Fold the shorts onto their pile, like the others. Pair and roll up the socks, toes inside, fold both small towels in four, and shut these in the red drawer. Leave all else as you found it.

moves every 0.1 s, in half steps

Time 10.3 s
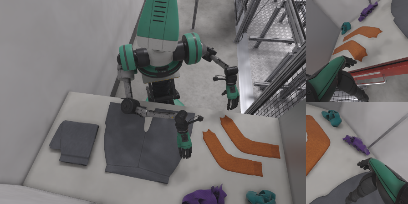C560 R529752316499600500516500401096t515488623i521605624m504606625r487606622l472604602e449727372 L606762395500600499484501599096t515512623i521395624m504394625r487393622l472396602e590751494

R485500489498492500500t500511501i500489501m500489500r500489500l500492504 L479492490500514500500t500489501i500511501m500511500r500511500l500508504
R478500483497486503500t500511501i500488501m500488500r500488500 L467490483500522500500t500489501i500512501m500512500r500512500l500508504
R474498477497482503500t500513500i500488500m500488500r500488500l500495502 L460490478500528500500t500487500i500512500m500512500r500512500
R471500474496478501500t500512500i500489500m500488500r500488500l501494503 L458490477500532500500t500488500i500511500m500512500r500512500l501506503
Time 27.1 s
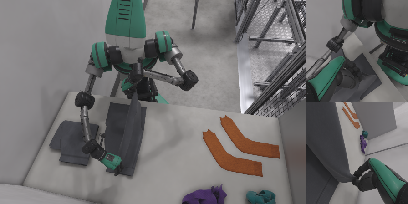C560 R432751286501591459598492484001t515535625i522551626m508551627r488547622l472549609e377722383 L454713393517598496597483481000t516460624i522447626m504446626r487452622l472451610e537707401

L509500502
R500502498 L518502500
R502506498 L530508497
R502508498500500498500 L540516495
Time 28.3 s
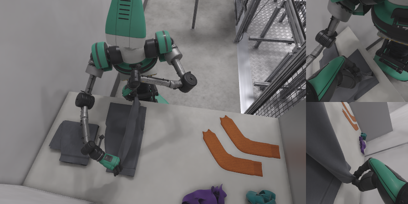C560 R430756286508590457598485487001t515535625i522551626m508551627r488547622l472549609e375726385 L453728394525597495595474481000t516460624i522447626m504446626r487453622l472451610e536713402

R492510502499496494500 L463534508497500495500
R490512502499498494500 L461534509499500494500
R490510502499498496500 L461534509499500494500
R492510502499498496500 L461532509499500494500
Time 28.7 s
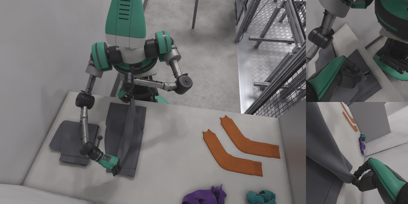C560 R428759287513589457598481489001t515536625i522551626m508551627r488547622l472549609e374728386 L444737395530595494593469481000t516460624i522447626m504446625r487453622l472451610e529714399

R494510501499498496500 L463532508499500494500
R492512502499498494500 L463532508499500494500
R492510502499498494500 L463534508497500495500
R492510502499498496500 L461534509496502493500
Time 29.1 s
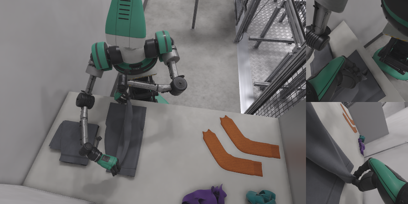C560 R427761287517588456597477491001t515536625i522551626m508551627r488547622l472549609e374729387 L436743397535594493592465482000t516460624i522447626m504447625r487453622l472451610e522715398

R492510502499498496500 L463534508498500492500
R492510502499498496500 L463534508498500492500
R492512502499498496500 L463536508498500492500
R494512501499498496500 L463534508496500493500e462488494
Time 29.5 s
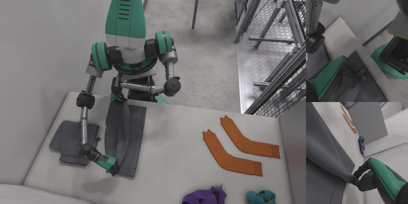C560 R425764287520588456596475492001t515536625i522551626m508552627r488547622l472549609e374731388 L429751398540591492589459482000t516460624i522447626m504447625r487453622l472451610e513716397

R494512501499498494500 L463534508498500492500e464476494
R492510502499498494500 L465534508498500492500e460488497
R492510502499498496500 L463534508498500492500e455506502
R492510502499498496500 L461534509496500493500
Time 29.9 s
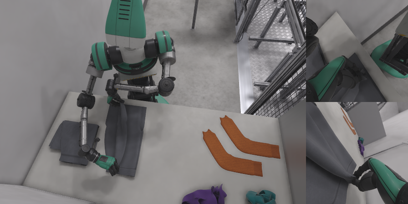C560 R424766287523587456596471494001t515536625i522551626m508552627r488547622l472549609e374732388 L421758400546588491587453482000t516460624i522447626m504447625r488453622l472451610e504714396

R494508499499498494500 L461532509496500491500
R494510501499496494500 L461534511497500488500
R494510501499496494500 L463530508497500488500
R494510501 L467526507498500490500
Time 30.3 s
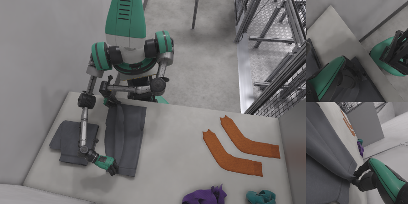C560 R423768288528585456594467496001t515536625i522551626m508552627r488547622l472549609e374733388 L414765401553584489582446484000t516460624i522447626m504447625r487453622l472451610e492715398

R496506501499500496500 L475520506498500492500
R498504500 L483514506499500494500
R498502500 L491508504
R500500500500498500500
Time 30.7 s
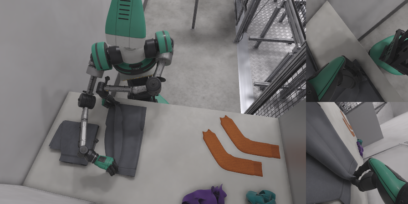C560 R422769288529585455594466496001t515536625i522551626m508552627r488547622l472549609e374734389 L411767402556582489580442484000t516460624i522447626m504447625r487453622l472451610e486715400

hold
hold
R502500500501502504500 L500500500501500506500
R502500500502504508500 L500500500503500512500
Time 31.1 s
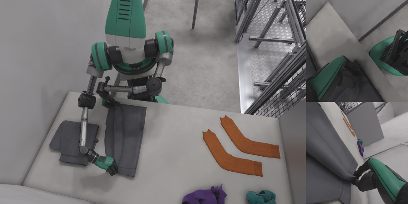C560 R422769288528585456594467496001t515536625i522551626m508552627r488547622l472549609e375733389 L410768402554583489582445484000t516460624i522447626m504447625r488453622l472451610e487715399

R502498500503506514500 L502498500503500522500
R500500500504508518500 L502498502504500528500
R500500500502510520500 L502500502507500529500
R502500500502510520500 L502500502507500529500
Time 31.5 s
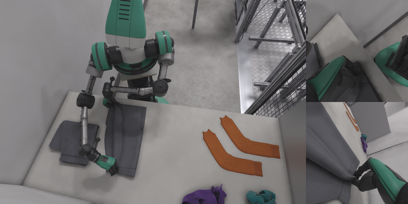C560 R422769288514589457597480490001t515536625i522551626m508552627r488547622l472549609e373732389 L410768402537592492591462482000t516460624i522446626m504447625r488453622l472451610e496719398

R502500500504508520500 L502502502507500529500
R500500500504508520500 L502502502507500529500
R502500500504508520500 L502502500507500529500i497522489e550512503
R502500500504510520500 L502502500506500527500e551500501
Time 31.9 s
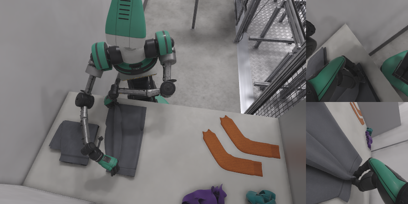C560 R421770288499591459598494483001t515535625i522551626m508551627r488547622l472549609e373730388 L410768402517598496596482481000t515460624i521446626m504447625r488453622l472451610e506725399

R502500500502510518500 L502500502507500529500
R500502500502508520500 L502502502507500529500t505464480
R500502500504508520500 L502502500505500530500
R502500500504508520500 L502504500505500530500
